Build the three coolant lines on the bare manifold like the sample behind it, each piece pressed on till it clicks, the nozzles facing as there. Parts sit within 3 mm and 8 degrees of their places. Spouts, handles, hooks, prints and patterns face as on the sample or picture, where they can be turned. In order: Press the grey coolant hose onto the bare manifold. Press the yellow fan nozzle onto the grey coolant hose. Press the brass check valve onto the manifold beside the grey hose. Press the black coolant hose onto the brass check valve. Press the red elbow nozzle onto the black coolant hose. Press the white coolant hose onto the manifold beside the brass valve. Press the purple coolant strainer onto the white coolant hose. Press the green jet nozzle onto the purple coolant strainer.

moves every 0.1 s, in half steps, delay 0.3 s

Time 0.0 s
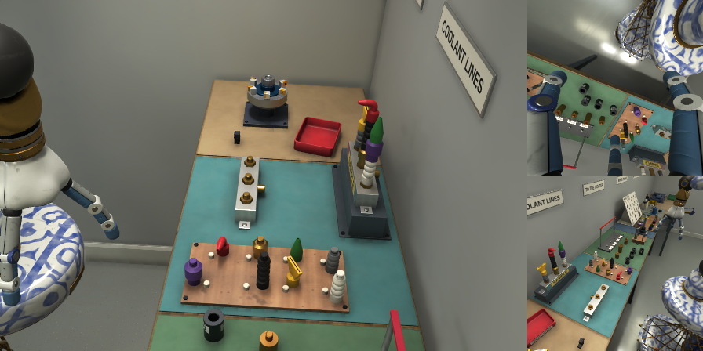C537 R436618374500600500514500599142t500418647i571541647m429541647e361550403

hold
B504499500
B513498500
B524497500
B532496500
B534495500
B529496500
B519497500
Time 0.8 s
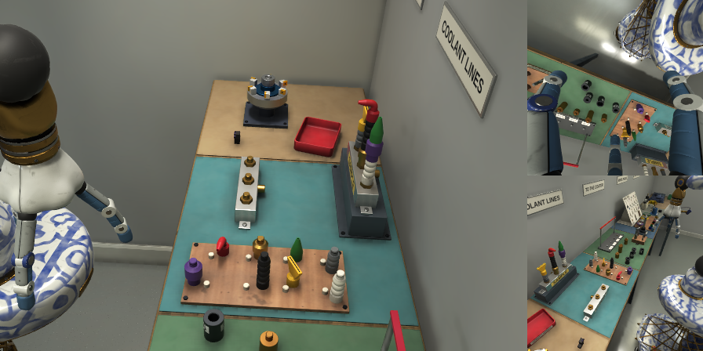C537 R446618371500600500514500599142t500418647i571541647m429541647e369550401

hold
hold
hold
hold
hold
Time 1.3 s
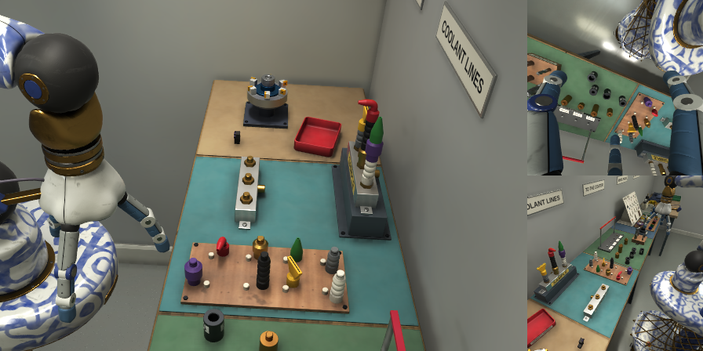C537 R453618369500600500514500599142t500418647i571541647m429541647e378550398

hold
R506502505t500502500i499499500m501499500
R516506511t500507500i494497500m506497500
R527512520500502500500t500512500i490494500m510494500
R536518525t500511500i490495500m510495500
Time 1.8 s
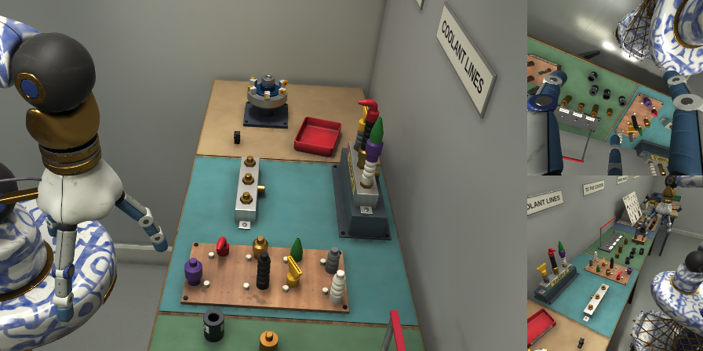C537 R453618369500600500514500599142t500419647i570541647m430541647e378550399

R547522533500502500500t500508499i491495499m509495499
R555526537499504498500t500506500i491495500m509495500
R559526539499504498500t500505500i491494500m509494500
R558528541t500506500i490494500m510494500
R558528541502504499500t500507500i490494500m510494500
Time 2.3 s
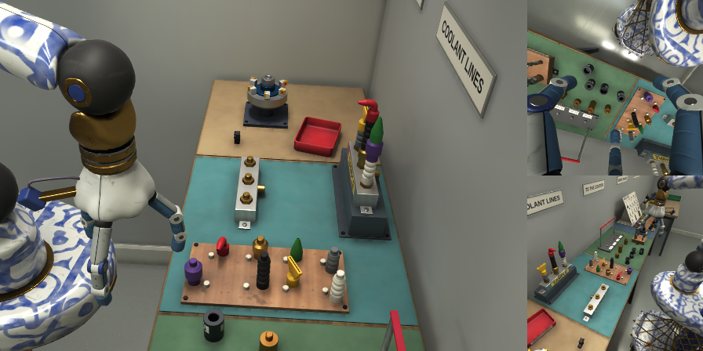C537 R463623376500600500516500599114t500434647i556532647m444532647e388548403

R557528540t500508500i490494500m510494500
R556528538500504500500t500508500i490494500m510494500
R559528539499504498500t500508500i490494500m510494500
R557528540t500508500i489494500m511494500
R557526540500502497500t500508500i489494500m511494500
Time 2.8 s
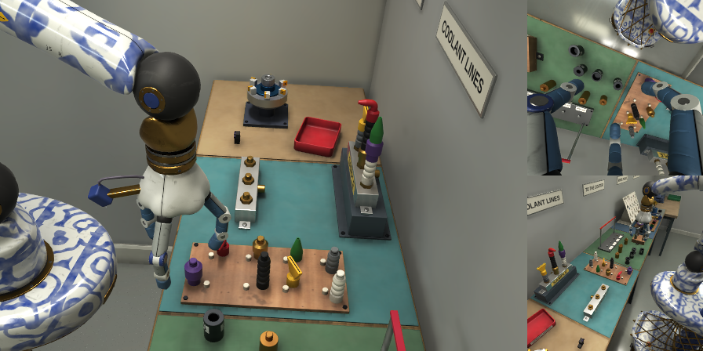C537 R480631388499600500520501598081t500446647i540523647m461523647e405548413

R557528540502504499500t500511500i495497500m505497500
R559528539502504499500t500512500i496497500m504497500
R559528539t500512500i498499500m502499500
R557528540499504498500t500503499i493496498m507496498
R557528540t500511496i483490493m517490493e553528535
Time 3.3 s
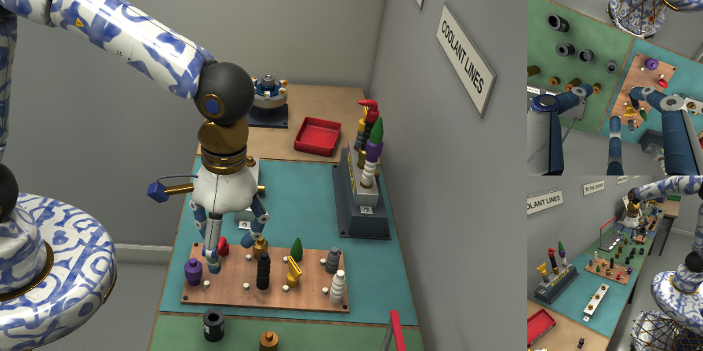C537 R494638398499600500522500597056t500460647i529517647m471517647e421552423

R557528540502504499500t500501500i499500500m501500500e552530533
R557528540t500508499i494497498m506497498
R557528540500504497500t500499502i509505503m491505503
R557528540i507504502
R557528540502504499500m493504502
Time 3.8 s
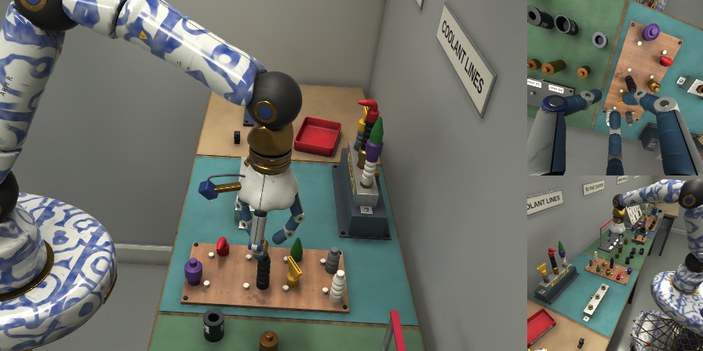C537 R510645409499600500525500597036t500469645i520512645m480512645e436559431

R557528540
R557530540500502500500
R557530540499504498500
R556530538
R551530535500502497500
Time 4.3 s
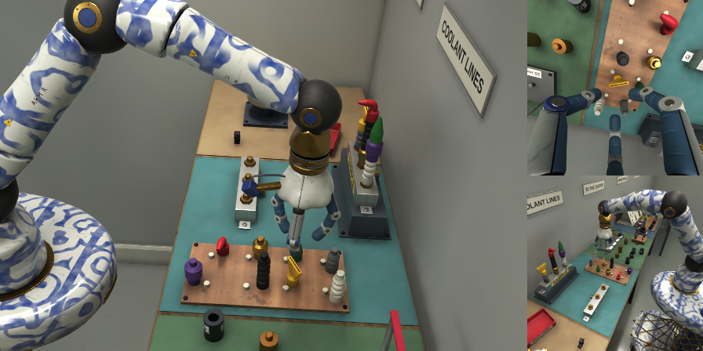C537 R525653419499600500528500596046t500469647i527516646m473515646e449570436

R545528531502502499500
R537524527502502499500
R531522522
R520520513500502497500e514524509
R509516506
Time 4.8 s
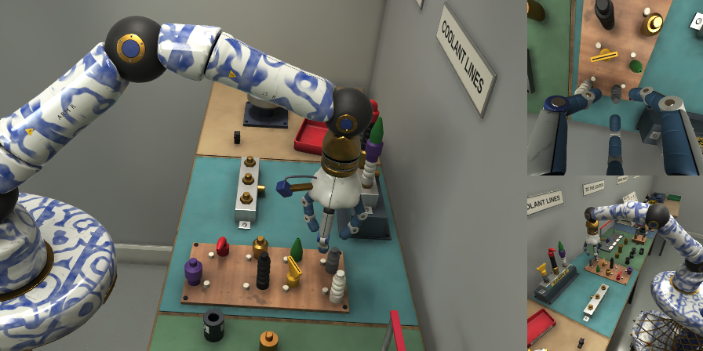C537 R539661429499600500531500595046t500469647i527516646m473515646e459582439

R502510503
R500506500
hold
hold
hold
